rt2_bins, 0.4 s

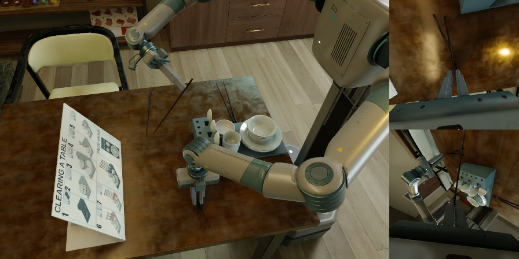R 619 -120 254, -52 77 -38, -46 -63 -63, 5. L 656 245 58, 1 9 -100, -100 9 0, 12. Base. Camera 809 712 1039, -18 -61 -77, -97 26 2

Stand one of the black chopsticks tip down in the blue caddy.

0 118 151 143 126 168 85 255 128 128 128 128 128 128 231 128 128 128
